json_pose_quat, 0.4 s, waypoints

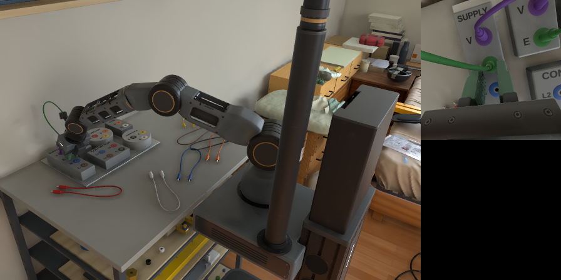R 727 198 70, 50 -3 -87, -7 -100 0, 20. Base. Camera -283 806 772, 48 -72 -50, -82 -58 4
{"arm": {"position": [0.727, 0.198, 0.070], "rotation": [0.008, 0.965, -0.034, 0.260], "gripper": 0.020}, "base": [0.000, 0.000, 0.000]}

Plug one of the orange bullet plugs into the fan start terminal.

{"arm": {"position": [0.713, 0.194, 0.112], "rotation": [0.010, 0.964, -0.034, 0.264]}}
